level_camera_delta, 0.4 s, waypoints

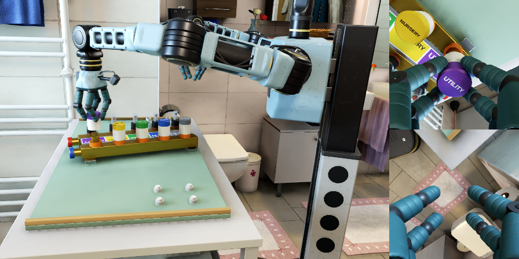R -1 244 1497, 0 100 0, -85 0 52, 29, tips 19 -23 131, 19 23 131, -19 22 131, -19 -22 131. L -284 282 964, 0 100 0, -39 0 -92, 13, tips 19 14 130, 19 -15 130, -19 -14 130, -19 14 130. Base. Camera 432, 1 31 95, 100 -4 0

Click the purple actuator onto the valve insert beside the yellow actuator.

R500500500t500500500i500500500m500500500r500500500 L500510502500505500487t499483493i501528485m501529484r501472485 B500500500
